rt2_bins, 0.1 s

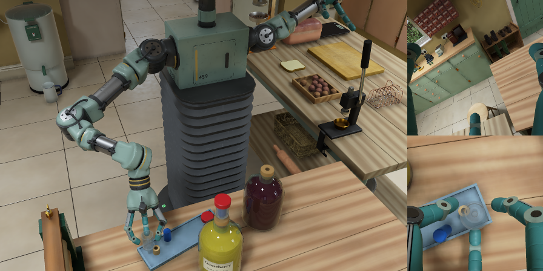R 571 -395 90, 50 -7 -87, -55 -80 -25, 50, tips 0 -33 147, 28 17 147, -29 17 147. L 346 345 589, 97 0 -23, -1 -100 -4, 142, tips 0 82 147, 71 -41 147, -71 -41 147. Base. Camera 1276 -485 1027, -73 28 -63, 35 94 0

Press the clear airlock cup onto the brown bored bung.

0 128 128 128 128 128 128 164 128 128 128 128 128 128 128 128 128 128 128 128 128 128 128 0 128 128 128 128 128 128 128 128 128 128 128 128
